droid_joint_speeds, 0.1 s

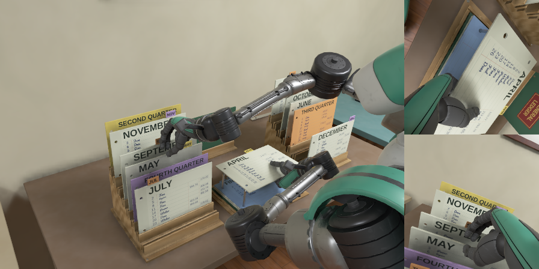R joints 113 1 -105 86 46 -77 118, 584 137 254, 42 20 -88, 89 -30 35, 12, tips 15 34 124, 24 60 125, 7 60 125, -10 40 66, -22 39 60. L joints 58 -4 -87 95 3 -87 -120, 450 -200 101, 90 -43 -8, -3 -25 97, 0, tips 16 -40 124, 21 -54 126, 4 -51 124, -12 -47 121, -28 -50 110. Torso joints 257. Base. Camera -27 659 738, 60 -64 -48, -72 -69 2

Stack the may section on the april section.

[-0.12, -0.03, -0.09, -0.02, -0.12, 0.04, 0.10, 0.88, 0.000, 0.000, 0.000, 0.000, 0.000, 0.000, 0.000, 0.000, 0.000, 0.000, 0.000, 0.000, 0.000, 0.000, 0.000, 0.00, 0.02, 0.00, 0.00, 0.00, 0.01, 0.00, 1.00, 0.000, 0.000, 0.000, 0.000, 0.000, 0.000, 0.000, 0.000, 0.000, 0.000, 0.000, 0.000, 0.000, 0.000, 0.000, 0.002, 0.000, 0.000, 0.00]
